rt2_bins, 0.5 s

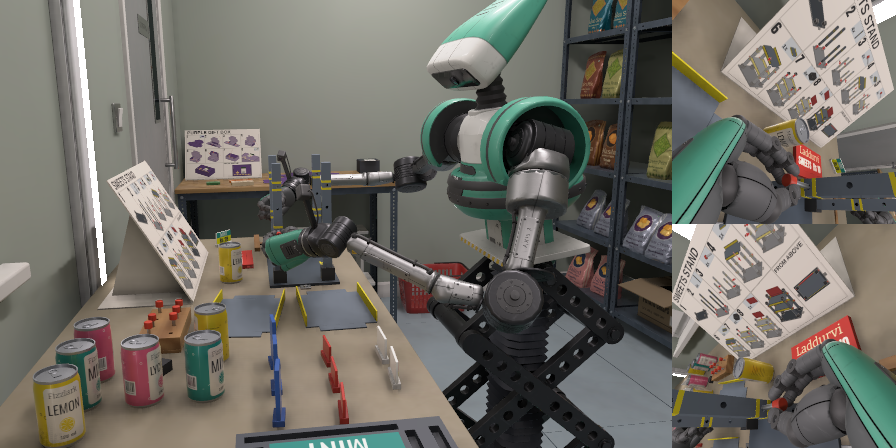R 525 -315 950, -4 99 -9, 91 0 -42, 6, tips 15 35 124, 24 55 125, 6 57 125, -10 43 57, -22 42 51. L 528 -7 947, -1 -100 -3, -91 0 42, 6, tips 15 -35 124, 24 -55 126, 6 -55 125, -10 -43 56, -22 -42 51. Base. Camera 588 1252 1229, -14 -97 -20, -99 15 -2

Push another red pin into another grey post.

0 128 128 128 128 128 128 255 128 128 128 128 128 128 128 128 128 128 128 128 128 128 128 128 127 128 128 128 128 255 128 128 128 128 128 128 128 128 128 128 128 128 128 128 128 128 128 128
